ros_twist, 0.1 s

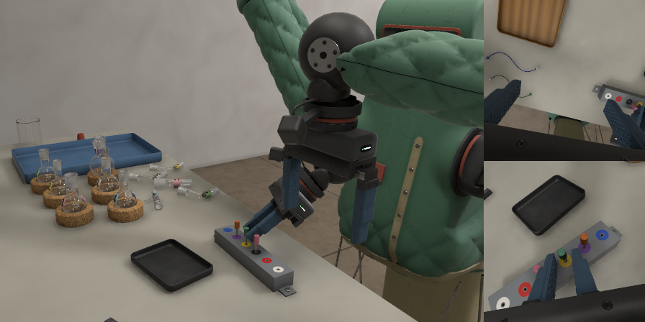R 527 -31 58, 65 -36 -67, -48 -88 1, 21. L 606 212 212, 0 0 -100, 0 -100 0, 110. Camera 1018 578 474, -57 -75 -33, -80 60 2

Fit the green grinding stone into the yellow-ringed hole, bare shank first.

right_twist: {linear: {x: -0.013, y: 0.008, z: 0.051}, angular: {x: 0.00, y: 0.00, z: 0.00}}
right_gripper: {position: 0.021}
left_twist: {linear: {x: 0.000, y: 0.000, z: 0.000}, angular: {x: 0.00, y: 0.00, z: 0.00}}
left_gripper: {position: 0.110}
